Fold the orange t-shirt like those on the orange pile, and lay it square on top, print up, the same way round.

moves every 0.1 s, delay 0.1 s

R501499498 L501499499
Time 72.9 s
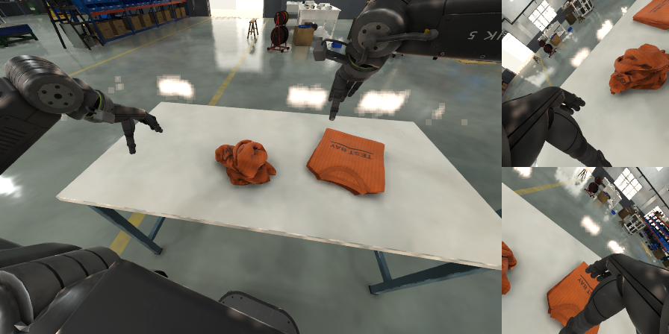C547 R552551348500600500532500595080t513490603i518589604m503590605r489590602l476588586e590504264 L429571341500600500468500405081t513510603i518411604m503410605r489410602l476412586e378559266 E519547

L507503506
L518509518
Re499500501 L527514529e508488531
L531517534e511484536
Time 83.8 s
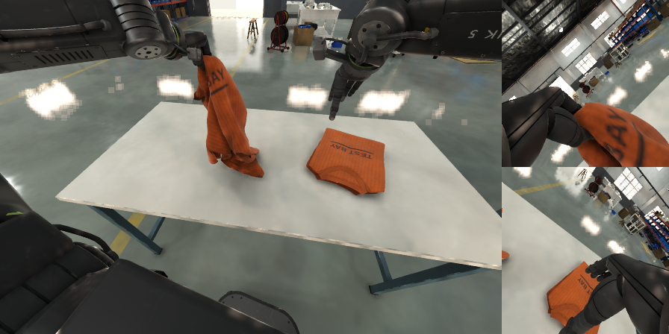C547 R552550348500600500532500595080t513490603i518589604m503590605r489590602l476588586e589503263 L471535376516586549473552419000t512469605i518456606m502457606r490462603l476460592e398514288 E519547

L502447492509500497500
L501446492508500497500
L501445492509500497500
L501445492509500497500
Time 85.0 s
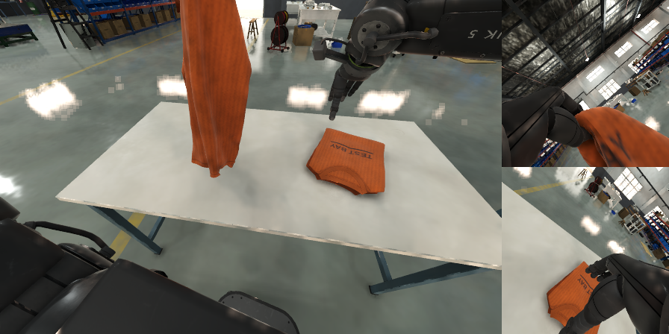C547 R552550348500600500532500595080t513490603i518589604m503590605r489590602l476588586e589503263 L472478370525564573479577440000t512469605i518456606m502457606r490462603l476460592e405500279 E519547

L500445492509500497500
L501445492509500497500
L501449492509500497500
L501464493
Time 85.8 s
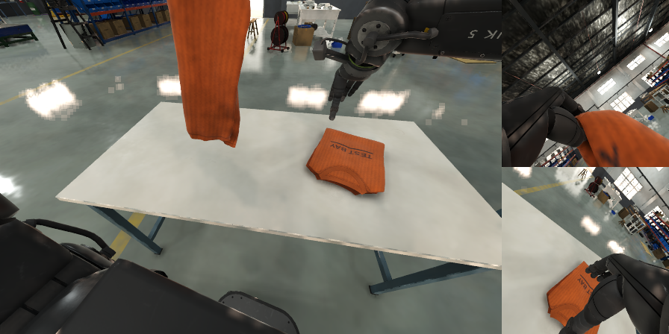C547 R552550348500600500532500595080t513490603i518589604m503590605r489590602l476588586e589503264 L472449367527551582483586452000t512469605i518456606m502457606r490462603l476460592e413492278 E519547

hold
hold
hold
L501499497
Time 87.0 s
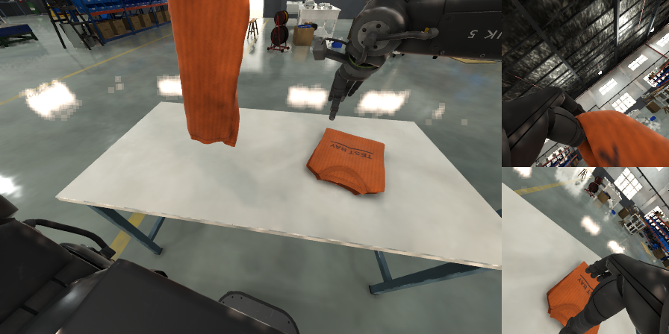C547 R552550348500600500532500595080t513490603i518589604m503590605r489590602l476588586e589503263 L472449367527550582484587453000t512469605i518456606m502457606r490462603l476460592e413492277 E519547

hold
hold
hold
hold
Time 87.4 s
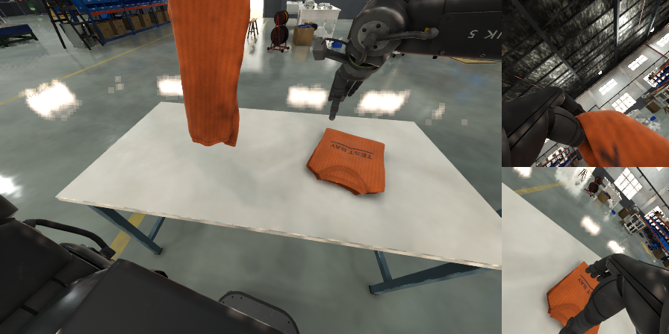C547 R552550348500600500532500595080t513490603i518589604m503590605r489590602l476588586e589503263 L472449367527550582484587453000t512469605i518456606m502457606r490462603l476460592e413492277 E519547

E503488
E509461
E517427
E524399
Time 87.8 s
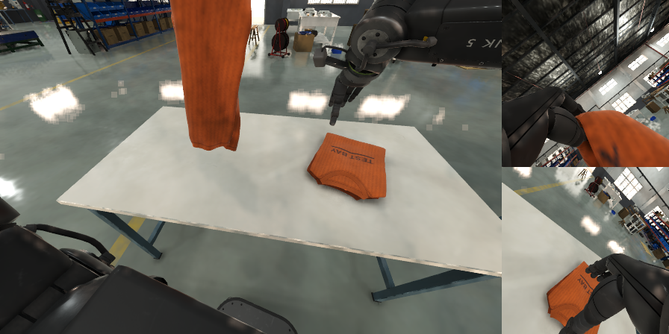C544 R553551347500600500533500594080t513490603i518589604m503590605r489590602l476588586e590505262 L473450367528550582484587453000t512469605i518456606m502457606r490462603l476460592e414493278 E520544

E527387
E526394
E519420
hold
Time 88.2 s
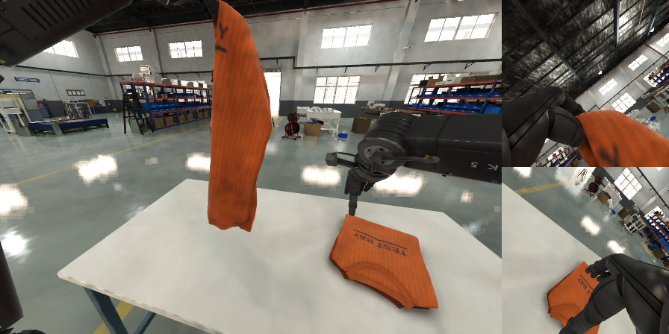C519 R565562337500600500543500590080t513490603i518589604m503590605r489590602l476588586e593515249 L488461366536550579479587455000t512469605i518456606m502457606r490462603l476460592e419504284 E526519

hold
hold
hold
hold
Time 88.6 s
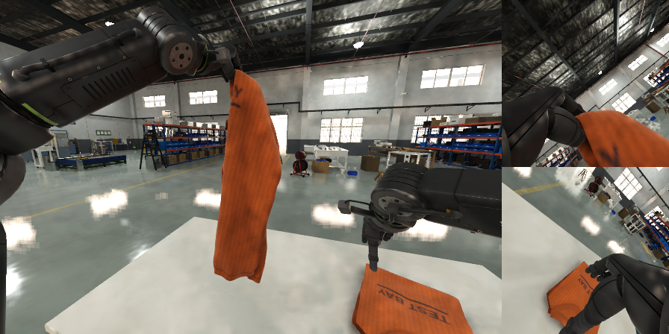C510 R569565335500600500546500589080t513490603i518589604m503590605r489590602l476588586e594519246 L493465366539550577477587456000t512469605i518456606m502457606r490462603l476460592e421508287 E528510

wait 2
B500502500
B499508502
B499517505
B498526507
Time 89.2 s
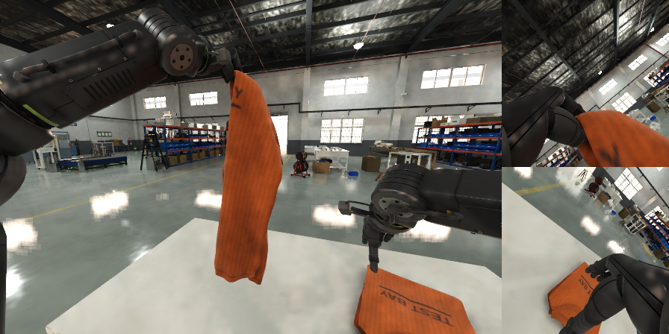C509 R569566335499600500546500589080t513490603i518589604m503590605r489590602l476588586e593519246 L494464366539550577477587456000t512469605i518456606m502457606r490462603l476460592e421508287 E528510

B497535509
B496543511
B495550513
B494555515
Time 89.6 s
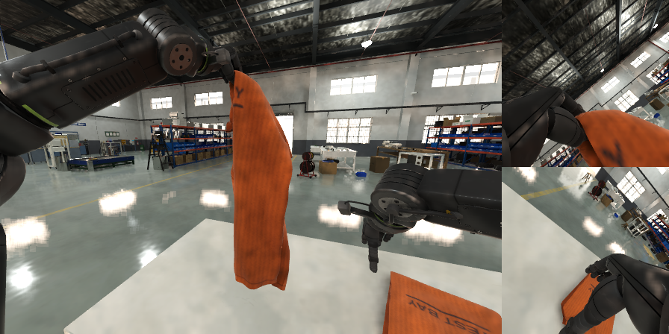C510 R569566335500600500546500589080t513490603i518589604m503590605r489590602l476588586e595519245 L493465366539550577477587456000t512469605i518456606m502457606r490462603l476460592e423508286 E528510

B494559516
B494562516
B494563516
B494563517
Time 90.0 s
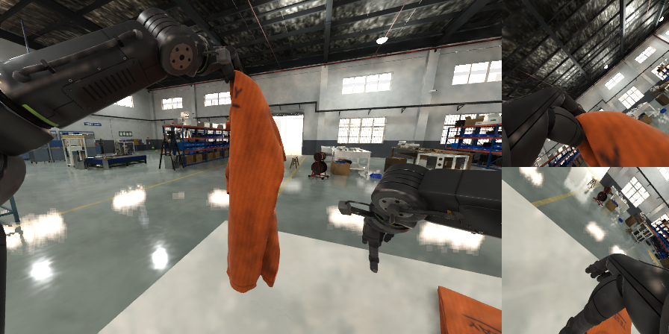C510 R569566335500600500546500589080t513490603i518589604m503590605r489590602l476588586e597519244 L493465366539550577477587456000t512469605i518456606m502457606r490462603l476460592e425508286 E528510

B494561517
L501499497 B495558515
B495553514
B496546512
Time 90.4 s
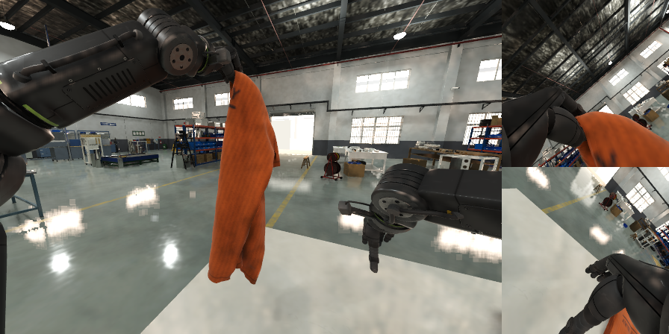C510 R569565335500600500546500589080t513490603i518589604m503590605r489590602l476588586e597519244 L493465366540550577477587456000t512469605i518456606m502457606r490462603l476460592e425508286 E528510

B496539510
B497531508
B498523506
B499513504
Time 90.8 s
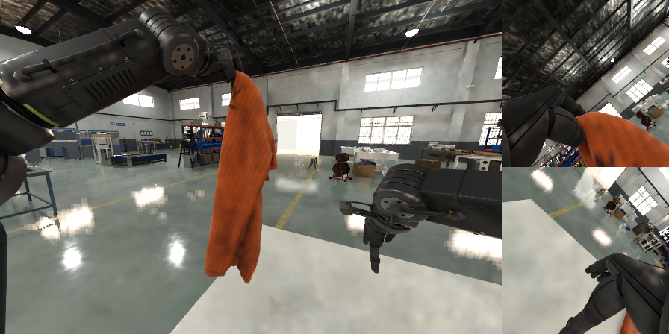C510 R570565335500600500546500589080t513490603i518589604m503590605r489590602l476588586e596519245 L494465366540550577477587456000t512469605i518456606m502457606r490462603l476460592e424507286 E528510

hold
hold
L503498496500500500500
hold
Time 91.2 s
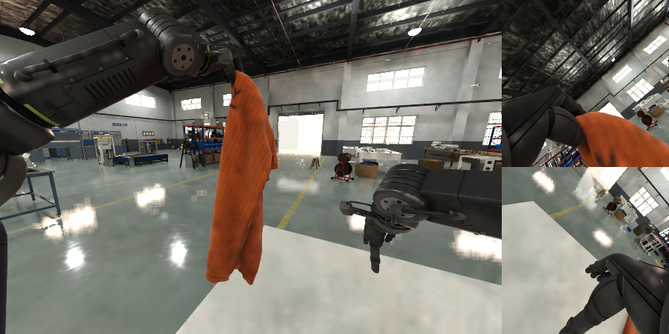C510 R570566335500600500546500589080t513490603i518589604m503590605r489590602l476588586e594519246 L494465366539550577477587456000t512469605i518456606m502457606r490462603l476460592e422507287 E528510

hold
hold
hold
hold
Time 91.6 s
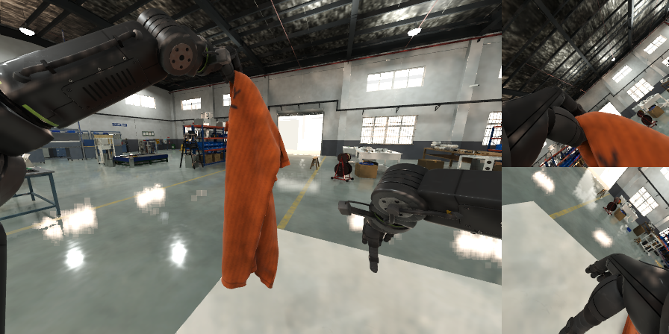C510 R569565335500600500546500589080t513490603i518589604m503590605r489590602l476588586e594519246 L493465366540550577477587455000t512469605i518456606m502457606r490462603l476460592e422508287 E528510

hold
hold
hold
hold
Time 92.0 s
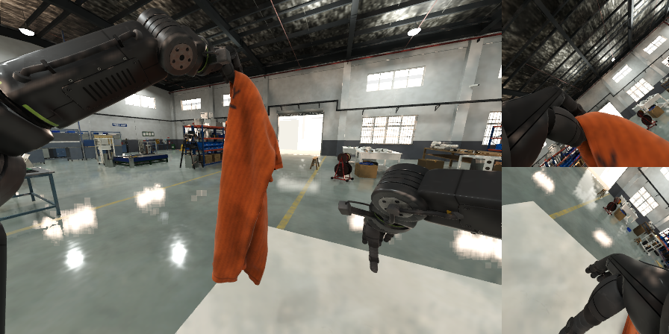C510 R569566335500600500546500589080t513490603i518589604m503590605r489590602l476588586e593519246 L493465366540550577477587455000t512469605i518456606m502457606r490462603l476460592e421508287 E528510

hold
hold
hold
hold
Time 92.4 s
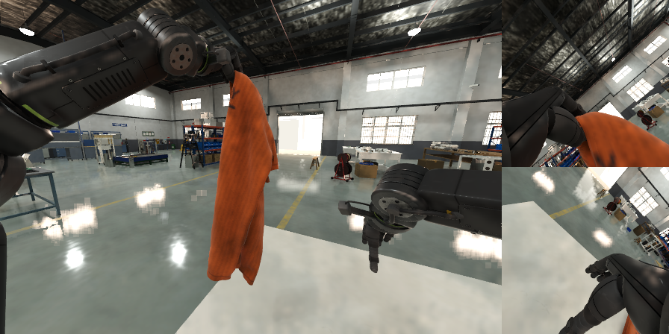C510 R569566335500600500546500589080t513490603i518589604m503590605r489590602l476588586e594519246 L493465366540550577477587455000t512469605i518456606m502457606r490462603l476460592e421508287 E528510

hold
hold
hold
hold
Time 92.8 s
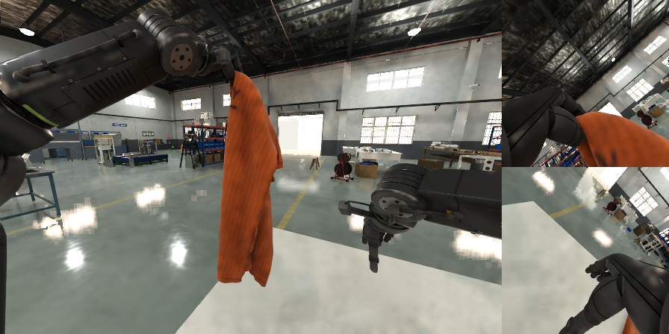C510 R569566335500600500546500589080t513490603i518589604m503590605r489590602l476588586e594519246 L493465366540550577477587455000t512469605i518456606m502457606r490462603l476460592e421508287 E528510

hold
hold
hold
hold
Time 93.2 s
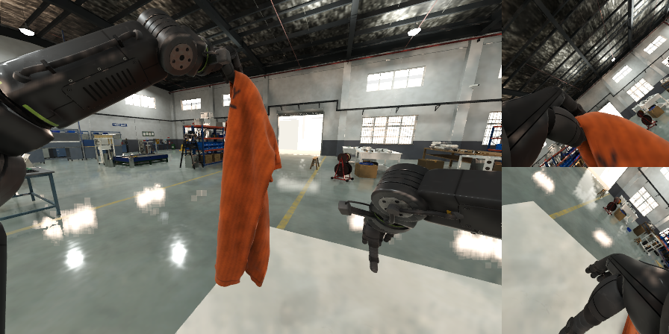C510 R569566335500600500546500589080t513490603i518589604m503590605r489590602l476588586e594519246 L493465366540550577477587455000t512469605i518456606m502457606r490462603l476460592e421508287 E528510

hold
hold
hold
hold
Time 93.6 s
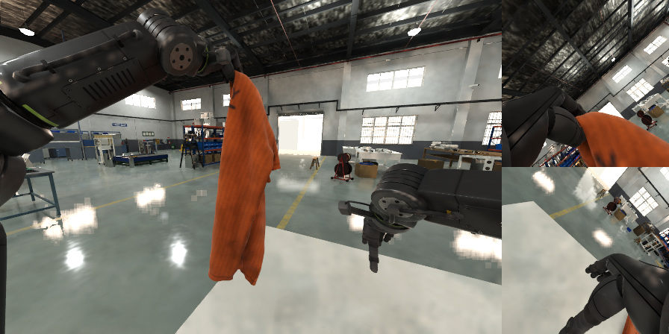C510 R569566335500600500546500589080t513490603i518589604m503590605r489590602l476588586e594519246 L493465366540550577477587455000t512469605i518456606m502457606r490462603l476460592e421508287 E528510

hold
hold
hold
hold
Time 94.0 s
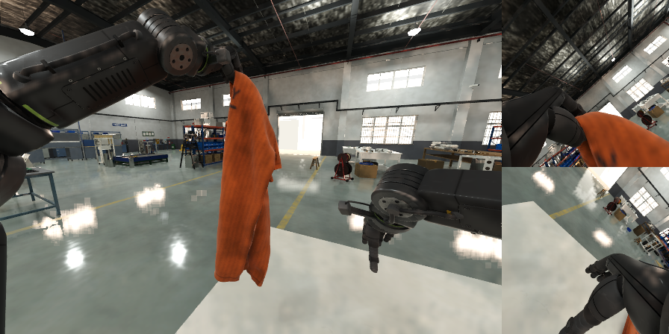C510 R569566335500600500546500589080t513490603i518589604m503590605r489590602l476588586e594519246 L493465366540550577477587455000t512469605i518456606m502457606r490462603l476460592e421508287 E528510

hold
hold
hold
hold
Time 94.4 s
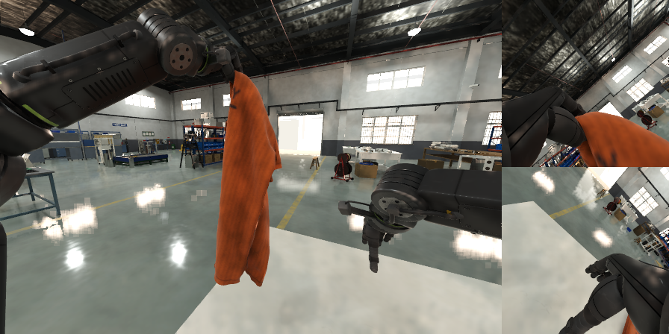C510 R569566335500600500546500589080t513490603i518589604m503590605r489590602l476588586e594519246 L493465366540550577477587455000t512469605i518456606m502457606r490462603l476460592e421508287 E528510

hold
hold
hold
hold
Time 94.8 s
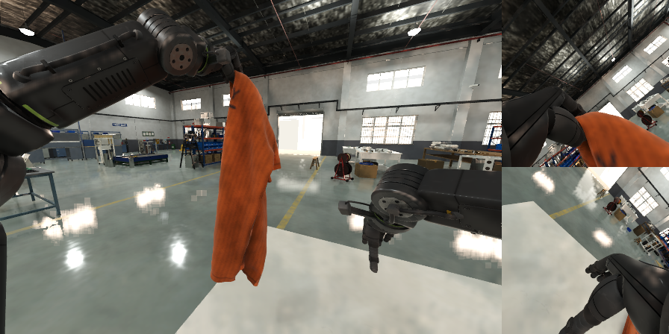C510 R569566335500600500546500589080t513490603i518589604m503590605r489590602l476588586e594519246 L493465366540550577477587455000t512469605i518456606m502457606r490462603l476460592e421508287 E528510

hold
hold
hold
hold
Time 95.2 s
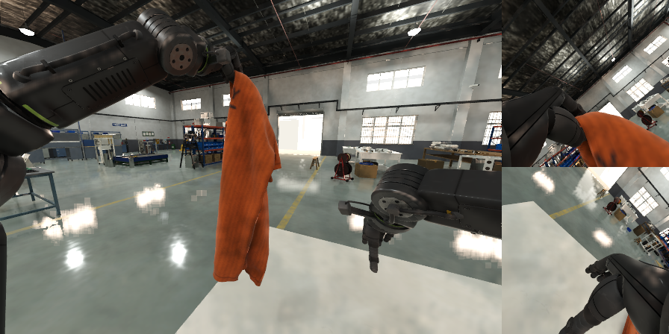C510 R569566335500600500546500589080t513490603i518589604m503590605r489590602l476588586e594519246 L493465366540550577477587455000t512469605i518456606m502457606r490462603l476460592e421508287 E528510

hold
hold
hold
hold
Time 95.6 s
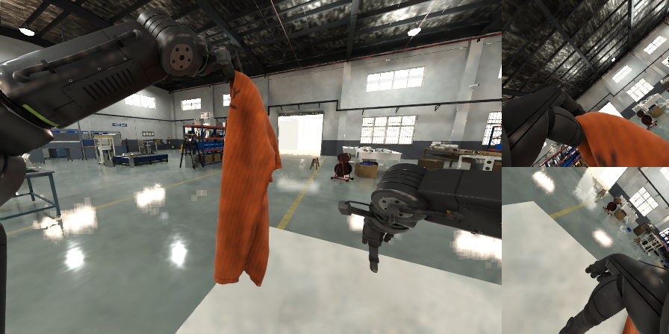C510 R569566335500600500546500589080t513490603i518589604m503590605r489590602l476588586e594519246 L493465366540550577477587455000t512469605i518456606m502457606r490462603l476460592e421508287 E528510

hold
hold
hold
hold
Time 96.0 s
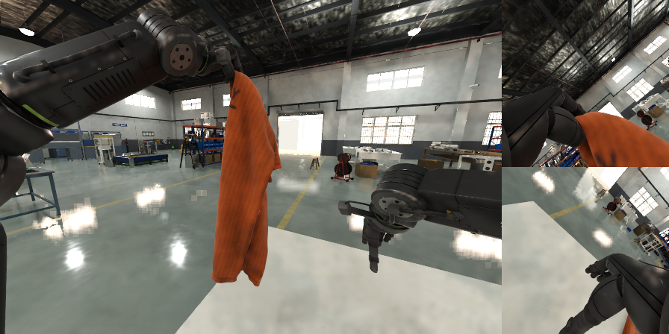C510 R569566335500600500546500589080t513490603i518589604m503590605r489590602l476588586e594519246 L493465366540550577477587455000t512469605i518456606m502457606r490462603l476460592e421508287 E528510

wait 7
L500501493500506500500
L499502488500511501500
L498504485500515501500
L498504485499516501500
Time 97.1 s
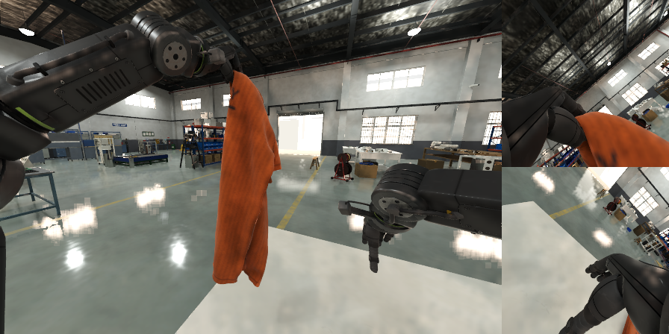C510 R569566335500600500546500589080t513490603i518589604m503590605r489590602l476588586e593519246 L493465364545550574473586457000t512469605i518456606m502457606r490462603l476460592e419509288 E528510

L498504485499517501500
L499504484499518501500
L499504484500517501500
L499504485500517501500
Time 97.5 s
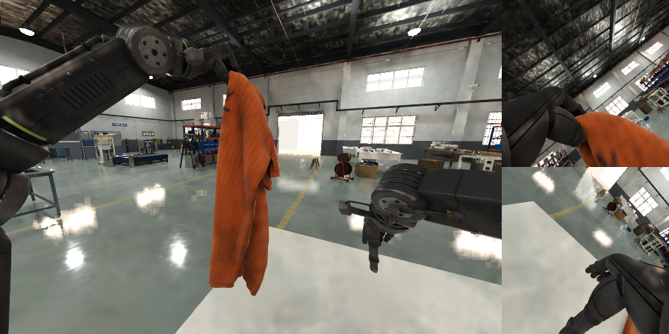C510 R569566335500600500546500589080t513490603i518589604m503590605r489590602l476588586e594519246 L493467359559552562464586463000t512469605i518456606m502457606r490462603l476460592e415515291 E528510

L499504485500517501500
L499504485499517501500
L500504485499517501500
L500504484499517501500
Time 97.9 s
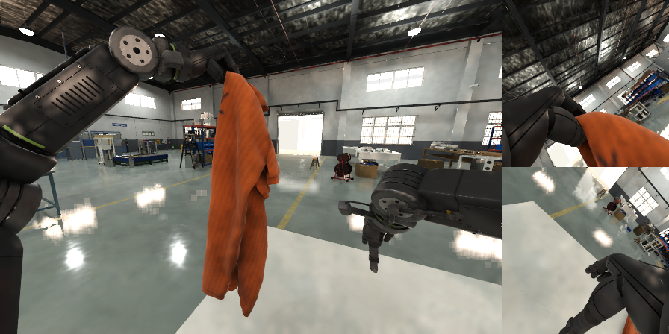C510 R569566335500600500546500589080t513490603i518589604m503590605r489590602l476588586e594519246 L493469354569553549456585471000t513469605i518456606m502458606r490462603l476460592e413520296 E528510

L500504484500518501500
L499503484500518501500
L499503485500517501500
L500504485499517501500
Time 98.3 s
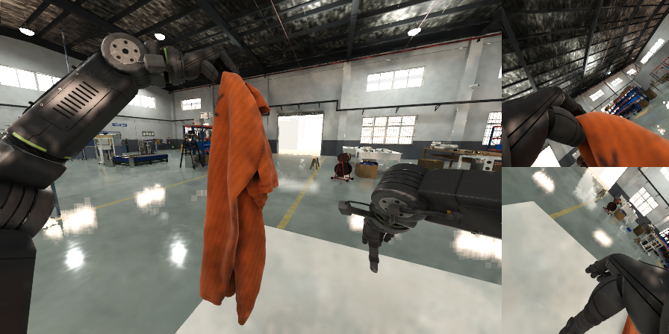C510 R569566335500600500546500589080t513490603i518589604m503590605r489590602l476588586e594519246 L493471349577554534450584481000t513469605i518456606m502458606r490462603l476460592e413524300 E528510

L500504485499517501500
L500504485499517501500
L500504485500517501500m502512493
L501504485500517501500e510508514
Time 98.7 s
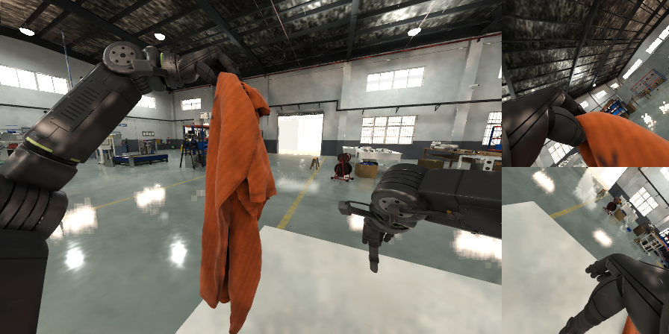C510 R569566335500600500546500589080t513490603i518589604m503590605r489590602l476588586e594519246 L493472343582555517446584491000t513468605i518456606m502458606r490462603l476460592e414527303 E528510

L501504486500517501500e512509515
L501504486499517501500e514508516
L501504486499517501500i496525486e513506513
L501504485499517501500
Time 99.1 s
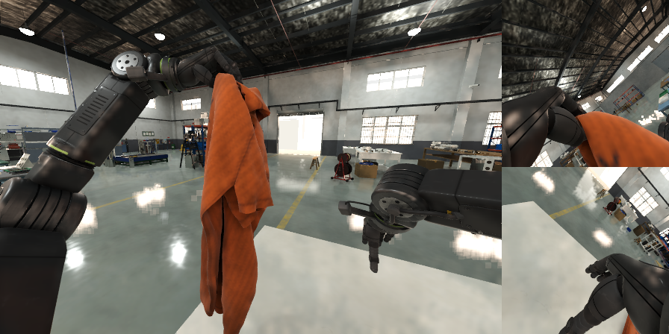C510 R569566335500600500546500589080t513490603i518589604m503590605r489590602l476588586e594519246 L493474338583556500444583502000t513468605i518456606m504458606r490462603l476460592e417529307 E528510

L501504485500517501500
L501504485500517501500
L501504485500517501500
L502504485499516501500
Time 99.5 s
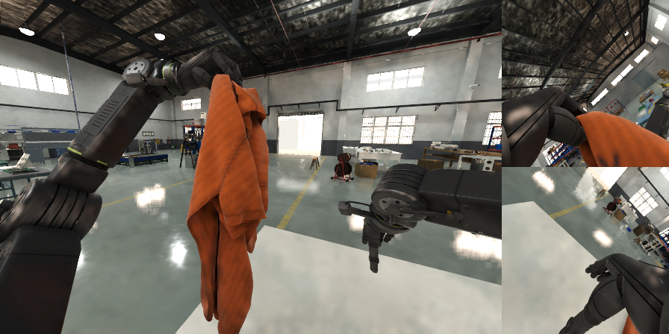C510 R569566335500600500546500589080t513490603i518589604m503590605r489590602l476588586e594519246 L493476333581557483445582513000t514468605i519456606m504458606r490462603l476460592e421530311 E528510

L501502489499511501500
hold
hold
hold
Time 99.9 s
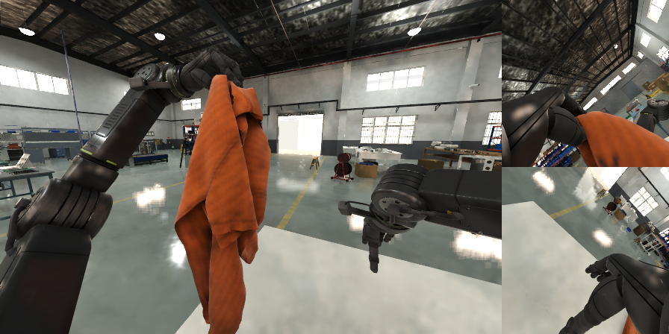C510 R569566335500600500546500589080t513490603i518589604m503590605r489590602l476588586e594519246 L493477330578557473446582519000t514468605i519456606m504458606r490462603l476460592e424531313 E528510

hold
hold
hold
hold
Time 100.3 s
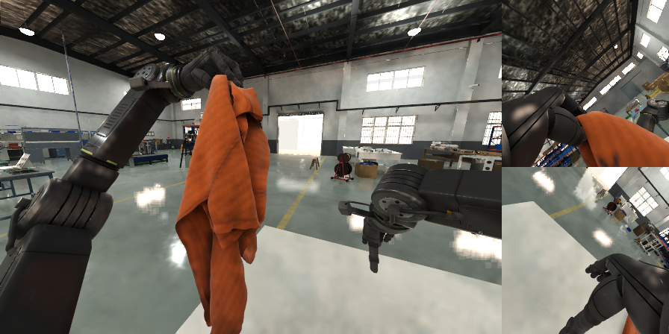C510 R569566335500600500546500589080t513490603i518589604m503590605r489590602l476588586e594519246 L493477330577557473446582519000t514468605i519456606m504458606r490462603l476460592e424531313 E528510

hold
hold
hold
hold
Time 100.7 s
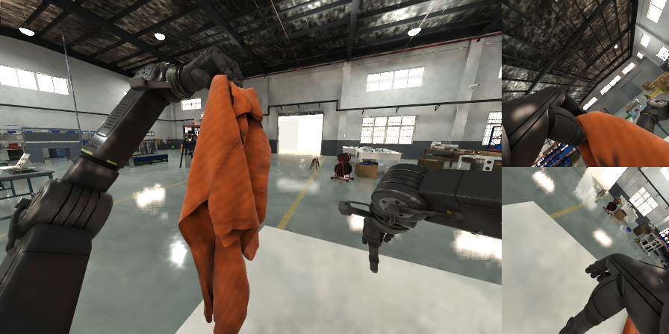C510 R569566335500600500546500589080t513490603i518589604m503590605r489590602l476588586e594519246 L493477330577557473446582519000t514468605i519456606m504458606r490462603l476460592e424531313 E528510

hold
hold
hold
hold
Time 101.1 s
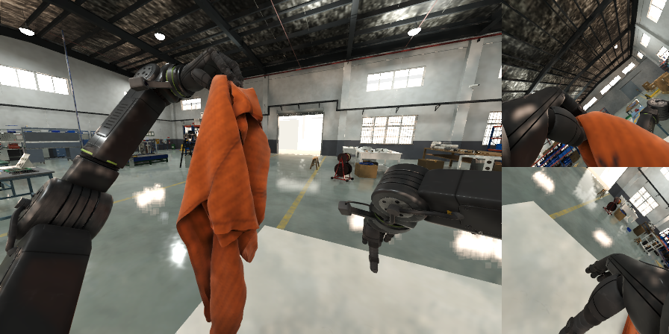C510 R569566335500600500546500589080t513490603i518589604m503590605r489590602l476588586e594519246 L493477330577557473446582519000t514468605i519456606m504458606r490462603l476460592e424531313 E528510

hold
hold
hold
hold
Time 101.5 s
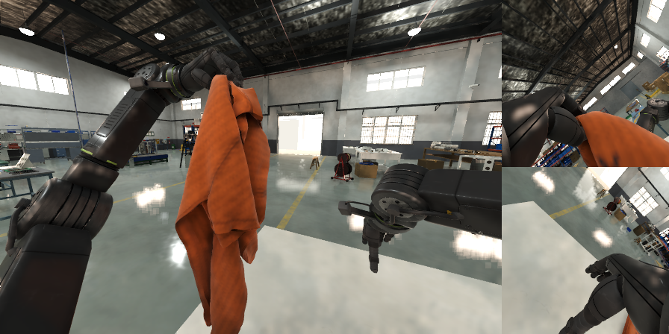C510 R569566335500600500546500589080t513490603i518589604m503590605r489590602l476588586e594519246 L493477330577557473446582519000t514468605i519456606m504458606r490462603l476460592e424531313 E528510

hold
hold
hold
hold
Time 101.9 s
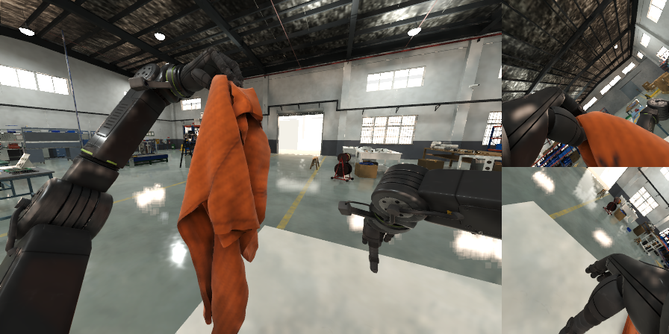C510 R569566335500600500546500589080t513490603i518589604m503590605r489590602l476588586e594519246 L493477330577557473446582519000t514468605i519456606m504458606r490462603l476460592e424531313 E528510

hold
hold
hold
hold
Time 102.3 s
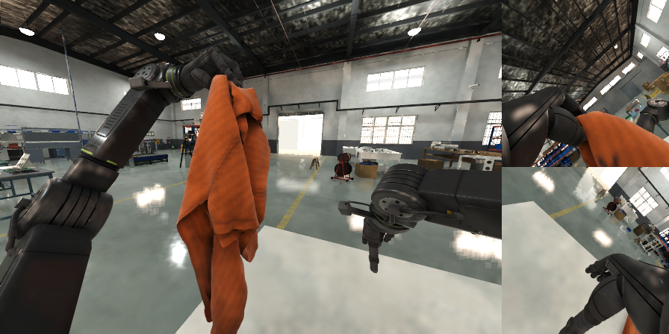C510 R569566335500600500546500589080t513490603i518589604m503590605r489590602l476588586e594519246 L493477330577557473446582519000t514468605i519456606m504458606r490462603l476460592e424531313 E528510

hold
hold
hold
hold
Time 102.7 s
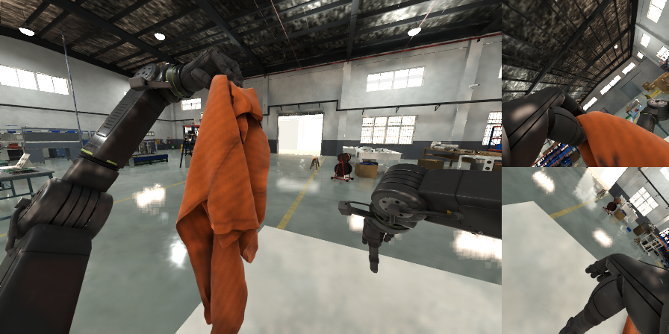C510 R569566335500600500546500589080t513490603i518589604m503590605r489590602l476588586e594519246 L493477330577557473446582519000t514468605i519456606m504458606r490462603l476460592e424531313 E528510

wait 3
R500500498500500501500
R497503497500501505500
R493507496499503511500
R488512494499506518500
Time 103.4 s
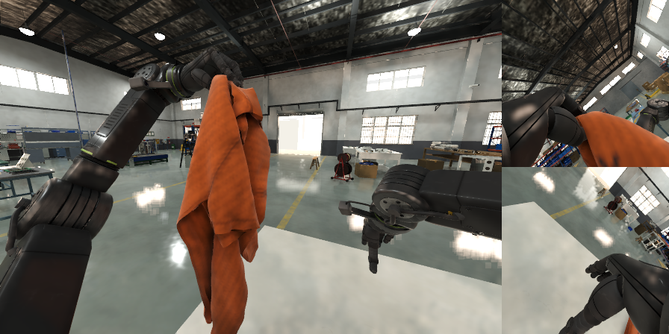C510 R568566335497600499547502588080t513490603i518589604m503590605r489590602l476588586e594519246 L493477330577557473446582519000t514468605i519456606m504458606r490462603l476460592e424531313 E528510

R483515492498509526500e518521502
R479517490496512534500e523528502
R476516488494515541500e527534500
R475512485491519548500e530540497
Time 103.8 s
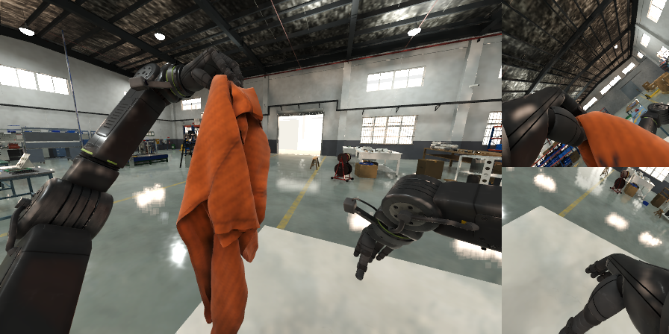C510 R561572332465593498553522582080t513490603i518589604m503590605r489590602l476588586e600525246 L493477330577557473446582519000t514468605i519456606m504458606r490462603l476460592e424531313 E528510

R477506482487523554500e533547493
R482499481482527559500e535554488
R492491479477531563500e534557483
R504484479472533566500e533560474
